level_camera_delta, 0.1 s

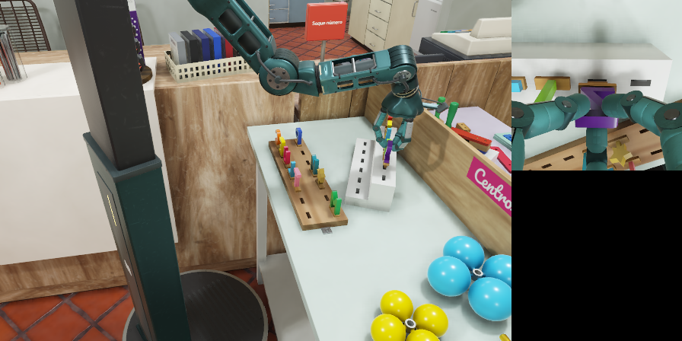R 359 517 880, -3 100 1, -73 -2 -68, 15, tips 0 -16 151, 12 7 151, -15 9 152. Base. Camera 677, 0 56 83, 100 1 0

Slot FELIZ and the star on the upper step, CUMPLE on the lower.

R500505500500499499485t500502499i497499499m505497498 B500500500
